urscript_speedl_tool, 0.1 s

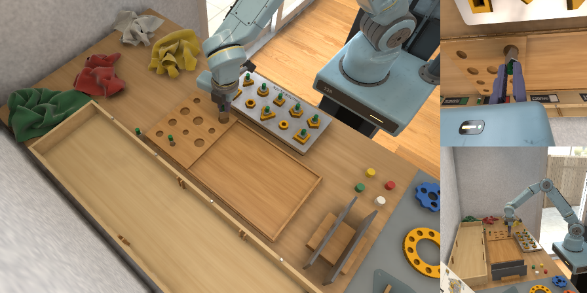R -5 657 503, 0 100 0, 84 0 -54, 11. Base. Camera 737, -3 87 50, 100 3 0

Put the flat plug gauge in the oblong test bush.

speedl(in_tool([0.085, -0.014, -0.036, 0.00, 0.01, -0.54]), a=5)
rq_move(255)
set_base([0.000, 0.000, 0.00])
